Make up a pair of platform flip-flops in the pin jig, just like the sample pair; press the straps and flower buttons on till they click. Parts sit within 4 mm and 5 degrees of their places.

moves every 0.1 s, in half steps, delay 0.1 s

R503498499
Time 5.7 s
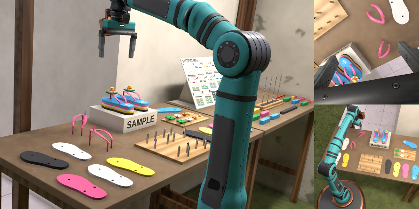C515 R469550592500600500416500445110

R498504493500498500500
R493510485500496500496
R480528467500490500500
R467546450500484500493
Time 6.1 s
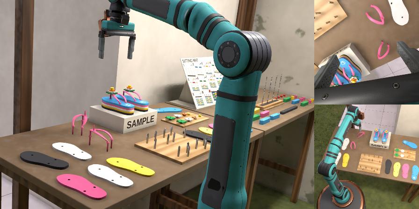C515 R468552590500600500418500443106

R455566435500480500500
R448580426500478500491
R447588423499476502500
R447592423499476502492
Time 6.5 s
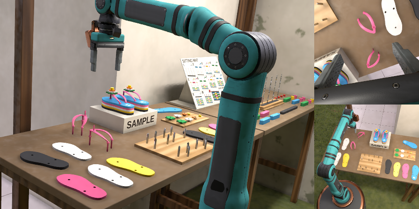C515 R460563580501600500424501435090

R449594424499476502500
R449594424499476502494
R449596424499476502500
R450596427499476502500
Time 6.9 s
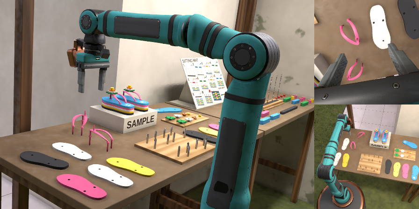C515 R451580567501600500435501424076

R450596427499478502500
R451596429499478502500
R452596427499478502500
R451598429499478502497
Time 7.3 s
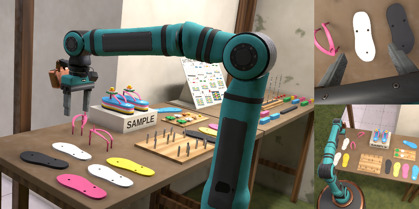C515 R441600553500600500448501415076

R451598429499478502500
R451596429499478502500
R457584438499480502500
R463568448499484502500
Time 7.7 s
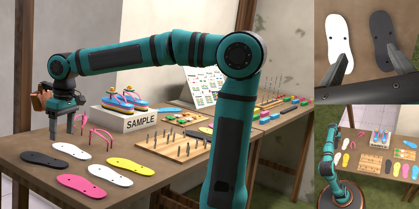C515 R433615542500600500458501409073

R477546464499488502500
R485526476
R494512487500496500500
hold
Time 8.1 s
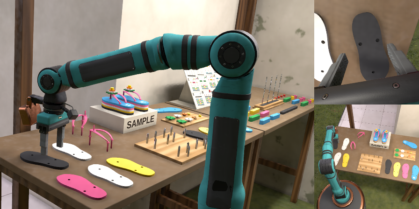C515 R428623536500600501465500406073

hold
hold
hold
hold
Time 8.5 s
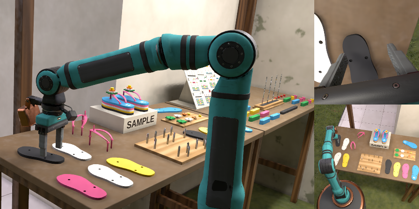C515 R428624535500600501465501406073

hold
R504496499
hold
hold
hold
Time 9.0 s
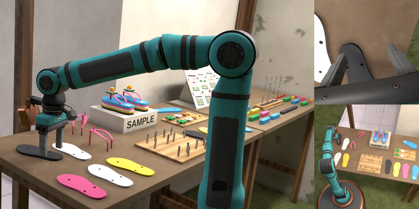C515 R428624535500600500465501406073

R502496501
R497496509
R488496521
R477496541
R467496556499498502500
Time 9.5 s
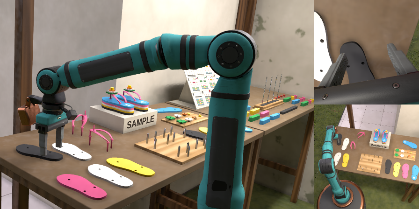C515 R427623537500600500465501406073

R466494560
R468494552
R479494535500500500500
R488496521
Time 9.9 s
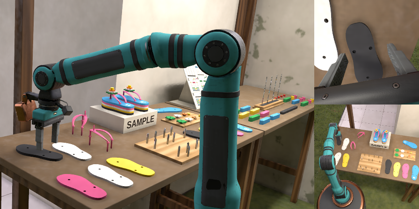C515 R421623546500600500466500406073

R497496509
R501496504
hold
hold
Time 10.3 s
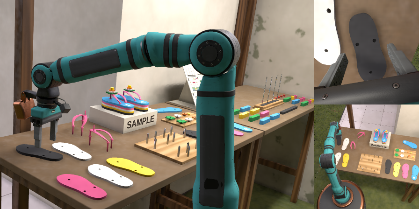C515 R420623549500600500466500406073

R502508501
R501518498
R501536498
R501544498500498500496
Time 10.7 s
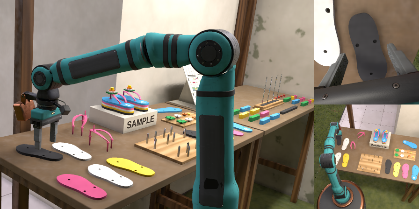C515 R419626549500600500466500406073

R502544501
R502534501500500500496
R503520499
R503508499500500500496
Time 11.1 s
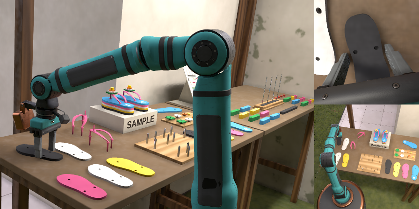C515 R419633549500600500467500406065

R503502499
R502500501500500500496
hold
R502498501499500502496
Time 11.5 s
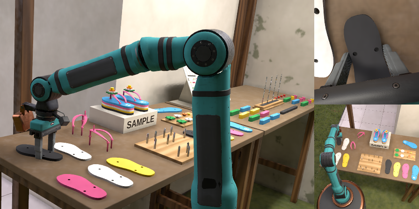C515 R419634549500600500467500406058

hold
R503498499500500500496
hold
R503498499502500501496
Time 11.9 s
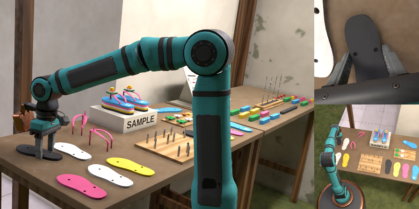C515 R419634549500600500467500406055

hold
R503498499500500500496
hold
R503498499500500500506
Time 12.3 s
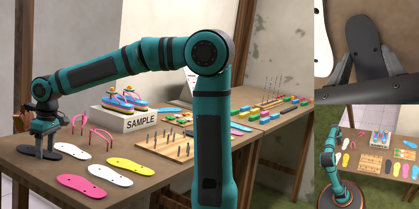C515 R419634549500600500467500406053

R502496501
R504484501500500500506
R506468500
R523440506500502500500
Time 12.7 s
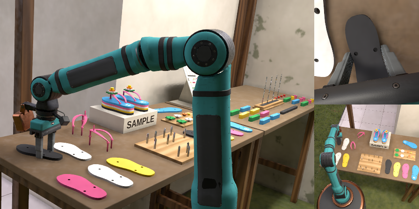C515 R419633549500600500467500406052

R545418512502504501506
R573410522500506500500
R595418530500508500500
R610432536500508500500
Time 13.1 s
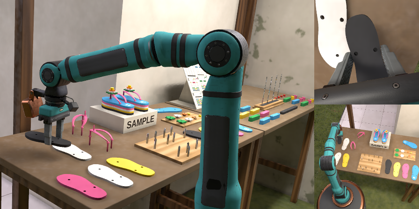C515 R428620552500600500464500407051

R618444538500508500500
R624452539500510500500
R626460539501510498500
R630468541501510498500
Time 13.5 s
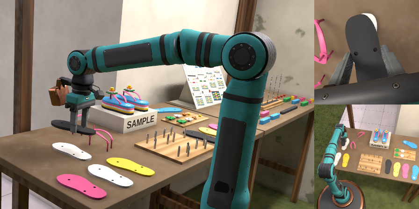C515 R448610559499600499459499409051

R629474543503510499500
R632482541501510498500
R632486541501510498500
R632492541501510498500
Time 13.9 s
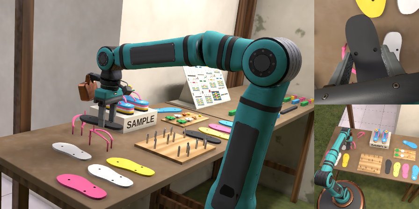C515 R470606566499600499453499412051

R631496543503510499500
R632504541503510499500
R631510543501510498500
R630516541501510498500
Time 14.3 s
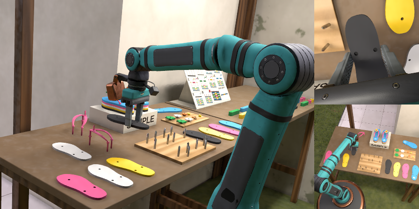C515 R493606573499600499448499415051

R629522543501510498500
R628530540501510496500
R622538540501510496500
R605542534
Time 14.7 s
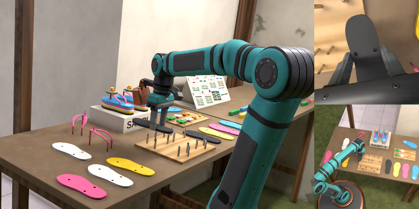C515 R518611581499600499442499419051

R582540525503506499500
R556530516
R533520510
hold
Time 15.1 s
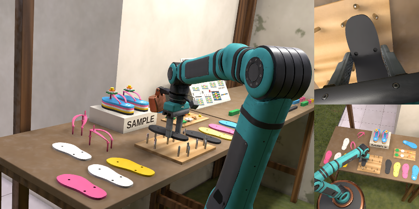C515 R529617585499600500440499420051

hold
hold
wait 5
R498500493500502500500
R498504489
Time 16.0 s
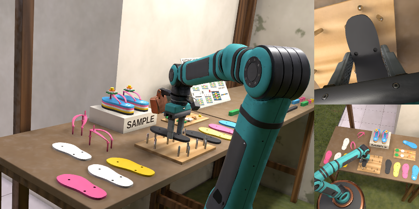C515 R530617585500600500440500420051

R498510489
R500518494500502500500
R501528498
R501536498
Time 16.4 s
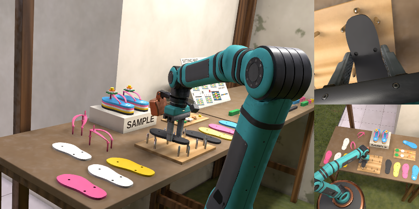C515 R530620584500600500439500421051

R501540498
R501540498
R500534500
R501528498
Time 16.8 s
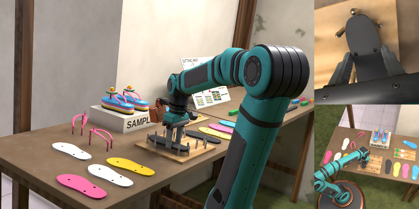C515 R530628584500600500439500421051

R501518498
R501510498
hold
R501500498502500501516
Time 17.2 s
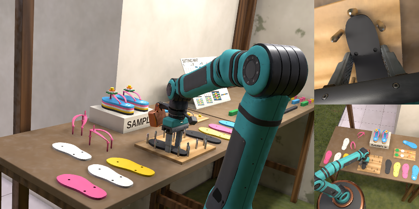C515 R530631584500600500439500421051

hold
hold
hold
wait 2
R501486498
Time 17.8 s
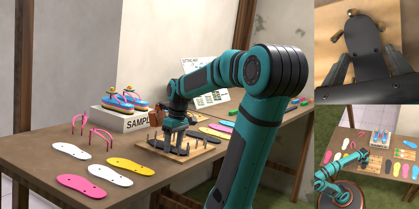C515 R530631584500600500439500421067

R504474501
R515454518
R529444538500500500503
R550448563
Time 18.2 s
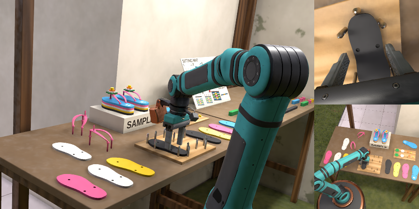C515 R531626586499600501439500421067

R564462581498500499503
R575476593
R577486598
R577492598
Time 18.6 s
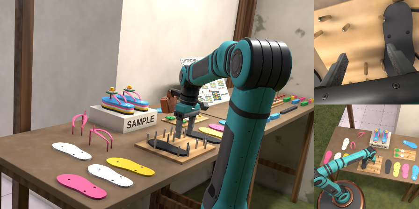C515 R542619600499600499439499421071

R577496598
R577500598
R577504598503500499503
R574510595
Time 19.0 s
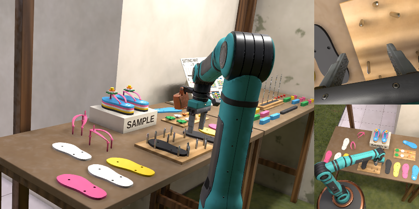C515 R555619617499600499439499421073

R570514589
R558516574
R543514556
R528512534501500498500
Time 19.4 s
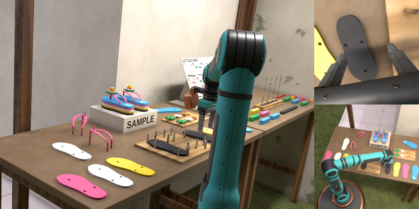C515 R567622633499600500438499421074

R515508518
R506504506501500498500
hold
hold
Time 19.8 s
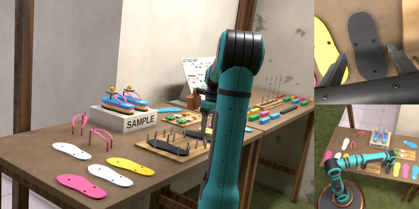C515 R569623636500600500439500421074

hold
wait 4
R499506496
R501516496500500500496
R501534498500502500500
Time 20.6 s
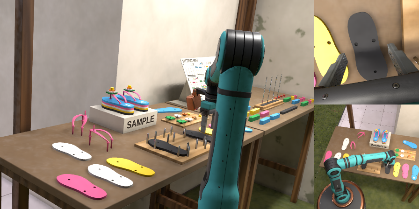C515 R569624636500600500439500421074

R503544499500502500496
R501542498
R501530498500500500496
R499518497
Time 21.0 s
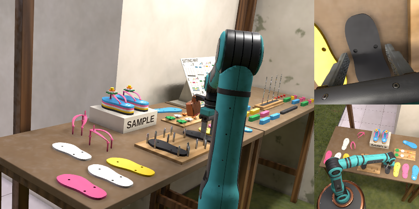C515 R570631636500600500438500422062

R499510497500500500496
hold
R499500497500500500496
hold
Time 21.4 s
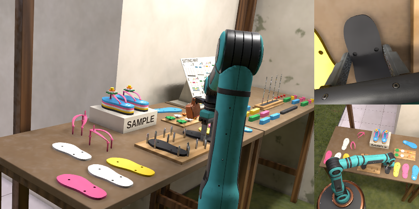C515 R570633636500600500438500422058

hold
R501488498500500500496
R499474497500500500496
R495448492502500501506
R488426481502500501506
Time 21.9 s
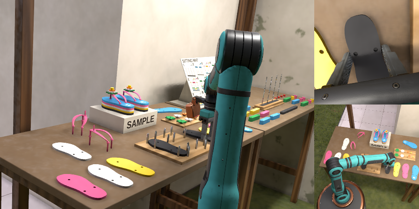C515 R570632636500600499438499422054

R474414461500500500506
R457416442
R442436424500498500506
R434458412
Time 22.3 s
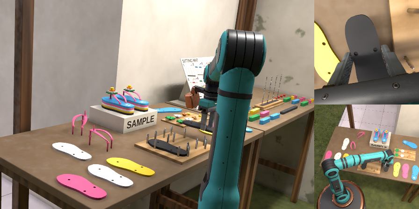C515 R566619631500600500438500422053

R433482408500498500506
R436498411
R447508428
R460512445499500502506
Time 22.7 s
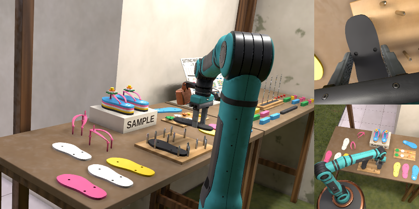C515 R554614616501600500439500421052

R476514468
R486510480
hold
hold
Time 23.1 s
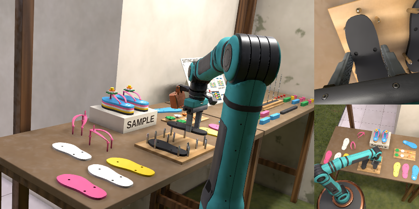C515 R549617609500600500439500421051

hold
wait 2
R501504498
R501512498500502500500
R501526498
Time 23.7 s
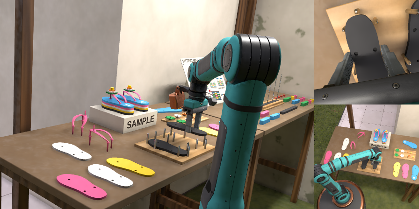C515 R549617608500600500439500421051

R500534500
R498542499
R499542497
R499538497
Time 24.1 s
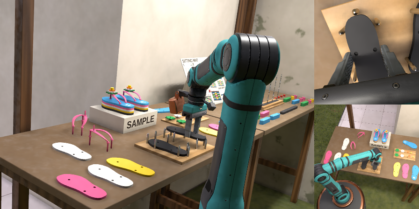C515 R549623608500600499438499422051

R501532498
R501522498
R501512498
R501504498
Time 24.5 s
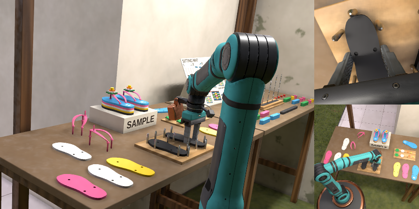C515 R549630608500600500438500422051

R501500498500500500517
hold
hold
hold
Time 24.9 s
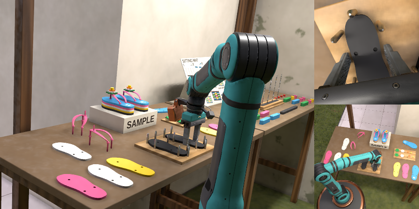C515 R549630608500600499438499422068

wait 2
R501486498
R502472501
R517454517
R536446541500500500503
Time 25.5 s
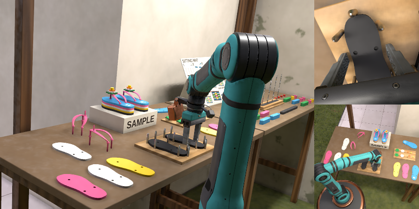C515 R549628609500600499438499422068

R559450566
R574464584
R584478592
R587488595
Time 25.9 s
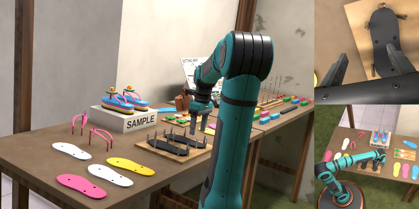C515 R559620620499600499438499422071

R587494595
R586500597503500499503
R585506595
R580510591
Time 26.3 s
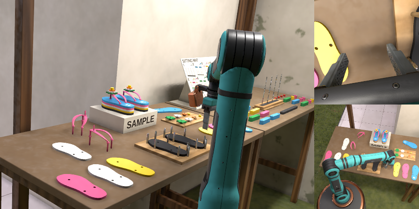C515 R574619638499600499438499422074

R566514575
R552514557
R532512535
R518508519
